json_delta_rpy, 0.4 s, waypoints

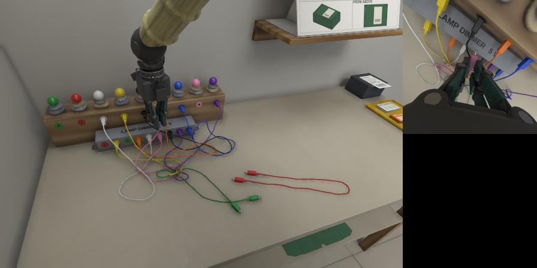R 834 -391 921, -1 1 -100, -23 -97 0, 11. Base. Camera 371 -55 1351, 48 -58 -66, -75 -66 4

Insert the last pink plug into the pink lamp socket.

{"arm": {"position": {"x": -56.8, "y": -128.0, "z": 1.6}, "rotation": {"roll": -0.3, "pitch": 0.1, "yaw": -13.8}, "grip": 0.00}, "base": {"forward": -0.1, "left": 0.0, "turn_left": 0.0}}
